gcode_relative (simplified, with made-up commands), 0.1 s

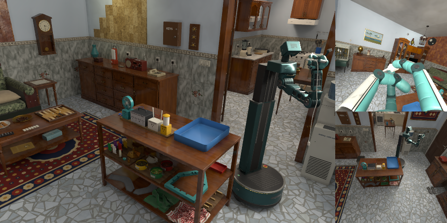R 454 -296 765, 7 -97 25, -96 -13 -25, 20, tips 0 30 107, 11 6 149, -11 6 150. Base. Camera 1446 -1834 1040, -82 42 -39, 45 89 3

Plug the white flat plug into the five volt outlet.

G91 G1 X0.0 Y0.0 Z0.0 A0.0 B0.0 C0.0 S22.7
M100 (base) 28.7 -0.6 -2.8
